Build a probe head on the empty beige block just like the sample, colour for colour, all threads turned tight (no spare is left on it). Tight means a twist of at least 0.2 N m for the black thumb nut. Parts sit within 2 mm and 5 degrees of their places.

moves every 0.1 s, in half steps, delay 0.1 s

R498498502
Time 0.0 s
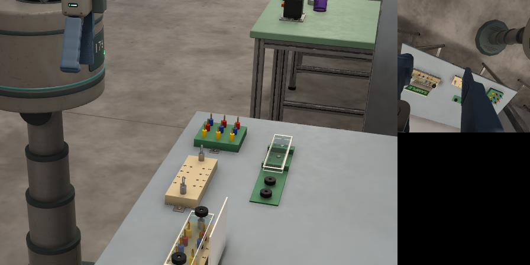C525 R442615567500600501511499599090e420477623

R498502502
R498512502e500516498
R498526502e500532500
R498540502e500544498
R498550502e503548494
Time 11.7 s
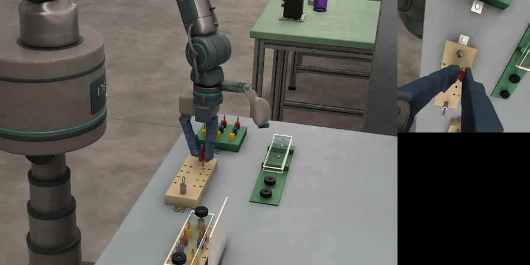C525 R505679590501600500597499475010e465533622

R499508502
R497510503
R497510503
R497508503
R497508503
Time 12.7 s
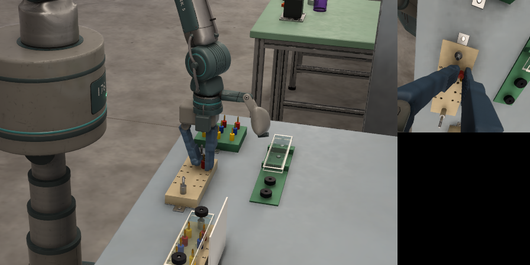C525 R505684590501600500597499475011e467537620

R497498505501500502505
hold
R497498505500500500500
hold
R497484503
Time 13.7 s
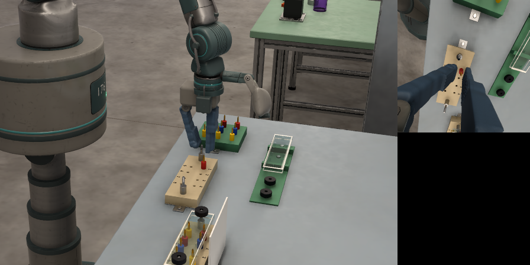C525 R505672594501600500597499475016e463529625

R509494597
R508500601
R506498602
R504496602
R506496602
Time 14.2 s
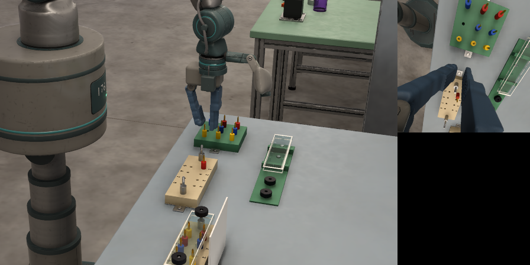C525 R507671619500600499597499475016e466523639

R507498602502500501500
R508498599
R508500599
R506506585
R501518560
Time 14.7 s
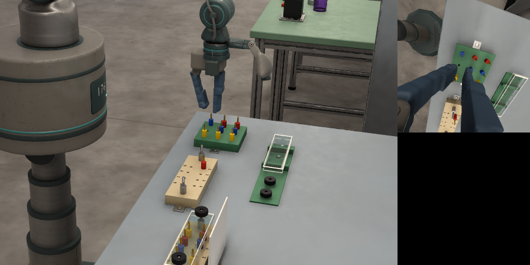C525 R510671645500600499597500475016e470521654

R500520531
R501510510
hold
hold
hold
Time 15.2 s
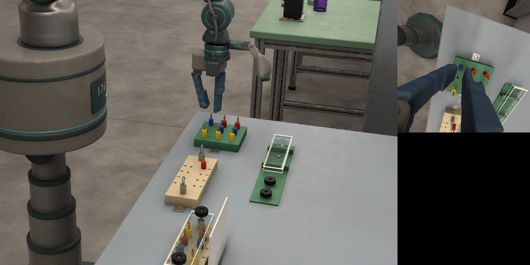C525 R510674651500600500597500475016e473523659

hold
R498498501
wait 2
R498518499
R498536499
R496544499
R492538502
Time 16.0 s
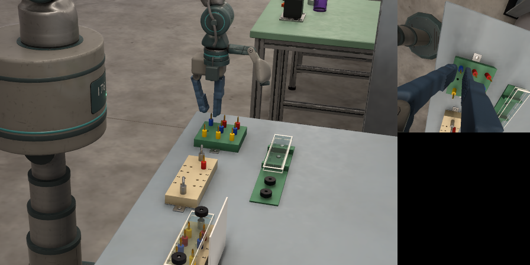C525 R510678651500600500597500475016e475526658

R492526502
R494512502
hold
R496500501
R496500501500500500494
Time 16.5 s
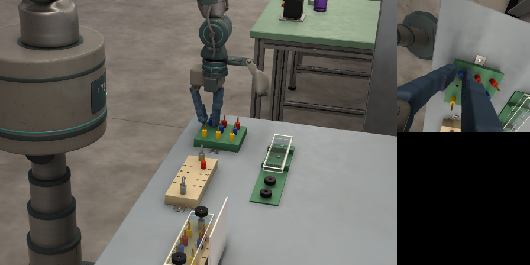C525 R510685651500600500597500475016e479530657

hold
hold
hold
R496498501500500500497
hold
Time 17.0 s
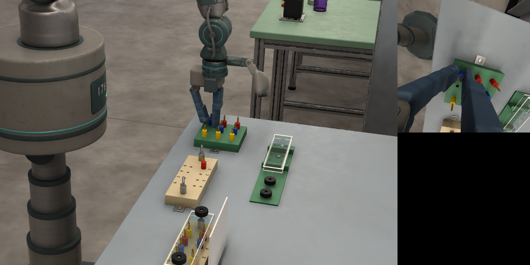C525 R509685651500600500597500475011e479530657

hold
hold
R496472501
R498442501
R498416492
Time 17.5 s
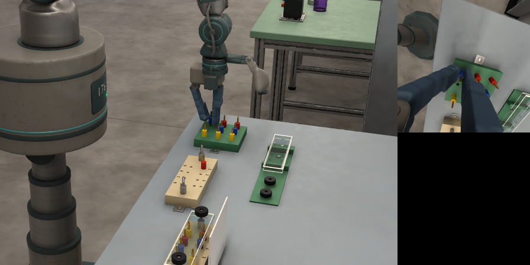C525 R509681651500600500597500475011e478529657

R497410480
R494438446
R491474411
R490496393
R490498393
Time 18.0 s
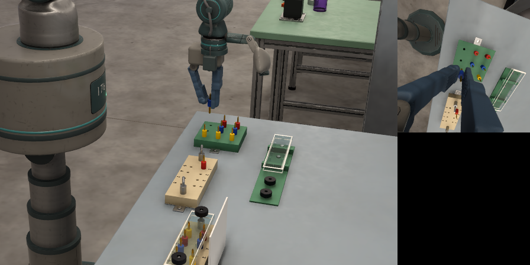C525 R508667637500600500597500475011e466518653

R487498396498500499500
R487496396
R487498396
R489498395
R489498395498500499500
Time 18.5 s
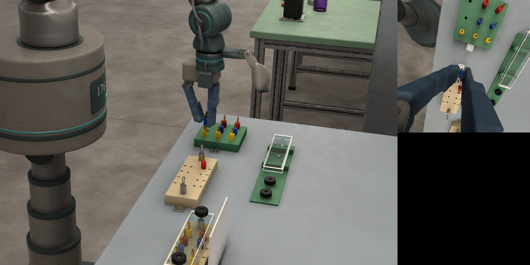C525 R505667609501600501597499475011e462521637

R487500398
R487512404
R490526416
R495540450
R497544482
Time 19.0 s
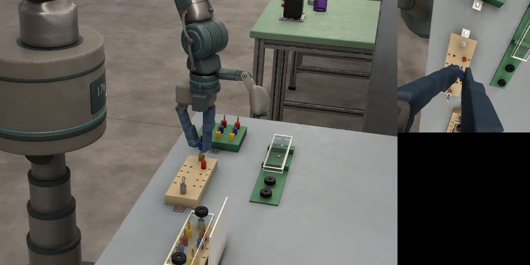C525 R503671584502600501597499475011e460528622

R498528501
hold
hold
hold
R499498502
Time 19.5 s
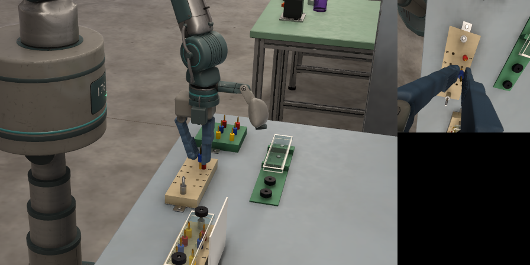C525 R503676583502600500597498475011e462533619

hold
hold
R499498504
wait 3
R499498502
R499502502
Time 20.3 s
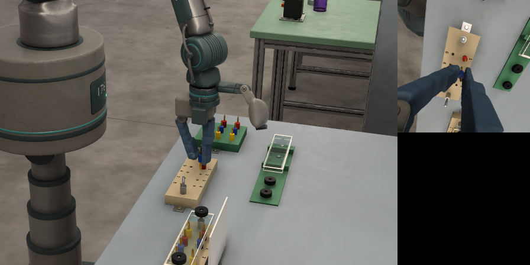C525 R503677583502600500597498475011e462533619

R499506502499500502500
R499508502
R501508502
R499508502
R497506503
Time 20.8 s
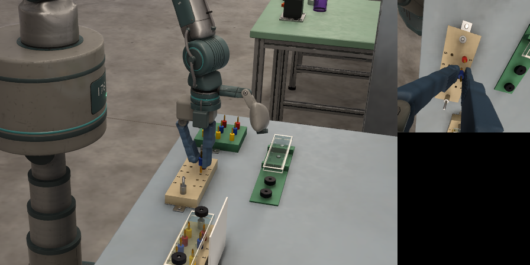C525 R503679583500600499597499475011e463535618

R497506503
R498508501
R499510502
R499510502
R499506502
